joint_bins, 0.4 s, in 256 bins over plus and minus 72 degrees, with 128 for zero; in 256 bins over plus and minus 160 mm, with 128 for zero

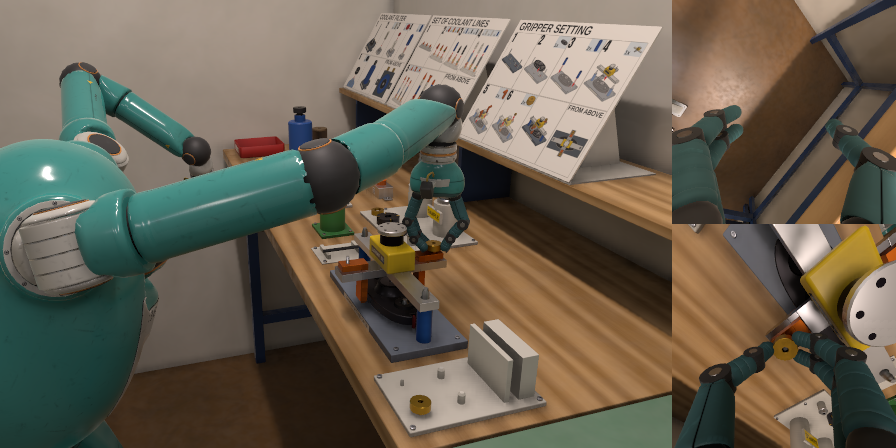R joints 120 41 -78 53 -80 98 76, 631 -120 1018, 1 0 -100, -80 60 -1, 18, tips 0 -19 145, 12 17 146, -12 17 146. L joints 81 125 -90 131 -110 56 77, 325 533 856, 18 30 -94, 74 58 33, 94, tips 0 56 146, 12 -54 147, -12 -55 147. Torso joints 421. Base. Camera 178 -997 1417, 28 89 -35, 95 -30 -1

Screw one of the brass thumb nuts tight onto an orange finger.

131 128 121 126 134 126 211 0 128 133 125 128 126 127 128 123 125 128 128 128 128 128 128 128 190 128 128 128 128 128 128 128 128 128 127 128 128 128
